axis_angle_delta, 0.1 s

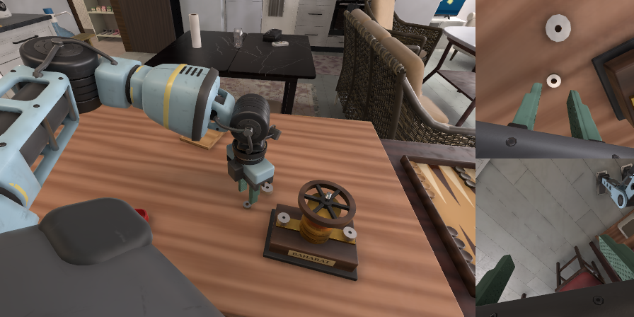R 14 -526 1052, 0 0 -100, 0 100 0, 110. L 477 261 857, 0 0 -100, -30 -95 0, 34. Base. Head 40 42. Camera 189 54 1287, 57 47 -67, 64 -77 0

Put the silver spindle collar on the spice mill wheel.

right position: 0.0 0.0 0.0
left position: 0.1 -0.1 -1.4; rotation: 0.02 -0.76 -0.65 0.3
base: 0.0 0.0 0.0
head: -0.1 0.0
